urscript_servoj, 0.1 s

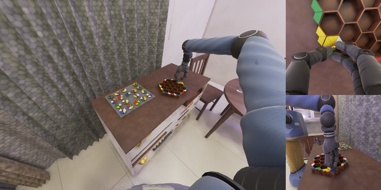R joints 103 39 -128 55 -69 28 25, 955 -557 61, 1 6 -100, 11 99 6, 1, tips 0 -13 175, 15 13 178, -15 7 175. Torso joints 660. Base. Head -10 42. Camera 140 -22 662, 73 -13 -67, -17 -98 0
servoj([1.8044, 0.6721, -2.2398, 0.9615, -1.1982, 0.4911, 0.4318])
rq_move(254)
set_thumb([0.000, -0.013, 0.175])
set_index([0.015, 0.013, 0.178])
set_middle([-0.015, 0.007, 0.175])
set_torso([0.660])
set_base([0.000, 0.000, 0.0000])
set_head([-0.1749, 0.7343])

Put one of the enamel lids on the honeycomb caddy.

rq_move(255)
set_thumb([0.000, -0.009, 0.174])
set_index([0.015, 0.006, 0.176])
set_base([0.000, 0.000, 0.0002])
